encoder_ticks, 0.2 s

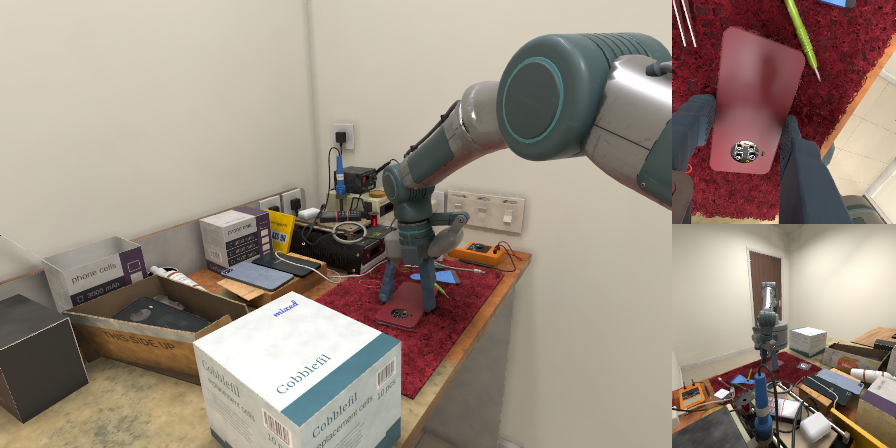R joints -8 64 55 -7 68 -132, 731 68 31, -10 -13 -99, -60 -78 17, 77. Torso joints 118. Camera 78 315 442, 94 -11 -33, -13 -99 -5
1959,2776,2674,1967,2819,549,77,118

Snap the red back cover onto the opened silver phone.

1959,2775,2675,1967,2818,549,75,118
